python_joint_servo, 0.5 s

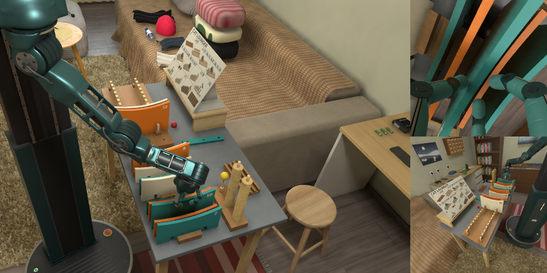R joints -41 38 37 34 -100 56, 356 340 909, 0 0 -100, 96 -27 0, 33, tips 0 -25 152, 22 13 153, -21 12 152. Torso joints 838. Base. Camera 1008 -231 2014, -54 52 -66, 61 78 11
arm.servo_j([-0.724, 0.672, 0.653, 0.589, -1.739, 0.971])
arm.gripper.move(0.033)
arm.move_thumb(0.000, -0.025, 0.152)
arm.move_index(0.022, 0.013, 0.153)
arm.move_middle(-0.021, 0.012, 0.152)
torso.move(0.838)
base.move(0.000, 0.000, 0.000)

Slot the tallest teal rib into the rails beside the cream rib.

arm.servo_j([-0.724, 0.692, 0.585, 0.585, -1.697, 0.943])
arm.gripper.move(0.025)
arm.move_thumb(0.000, -0.020, 0.152)
arm.move_index(0.018, 0.010, 0.153)
arm.move_middle(-0.017, 0.010, 0.152)
